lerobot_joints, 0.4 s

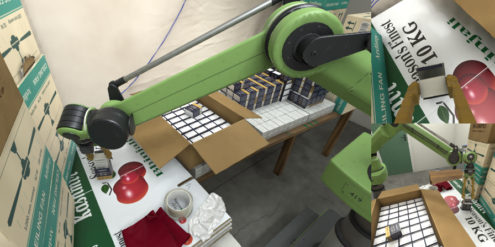R joints 39 62 119 -25 83 78, 734 -698 783, -18 -40 -90, -91 43 -1, 45. Torso joints 186. Camera 823 -48 1359, -47 -65 -59, -81 58 1
{"j1.pos": 39.1, "j2.pos": 62.2, "j3.pos": 118.8, "j4.pos": -24.7, "j5.pos": 83.0, "j6.pos": 77.9, "grip.pos": 46, "t1.pos": 186.1}

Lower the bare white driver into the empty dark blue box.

{"j1.pos": 39.1, "j2.pos": 64.5, "j3.pos": 120.9, "j4.pos": -24.6, "j5.pos": 83.0, "j6.pos": 77.9, "grip.pos": 40, "t1.pos": 186.1}
